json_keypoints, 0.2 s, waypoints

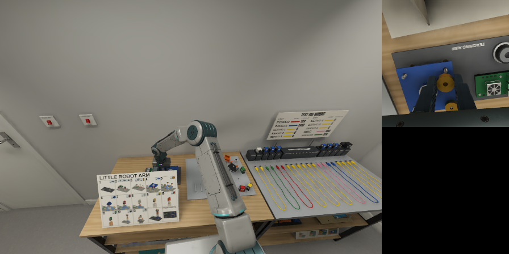R 573 258 106, 0 0 -100, 16 99 0, 24. Base. Camera 11 139 859, 81 -10 -57, -12 -99 0
{"arm": {"points": [572.8, 258.1, 225.5, 569.5, 235.8, 105.6, 576.5, 279.6, 105.4]}, "base": [0.0, 0.0, 0.000]}

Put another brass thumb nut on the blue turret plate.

{"arm": {"points": [571.5, 260.5, 213.3, 570.8, 250.0, 93.4, 573.8, 269.8, 93.3]}}
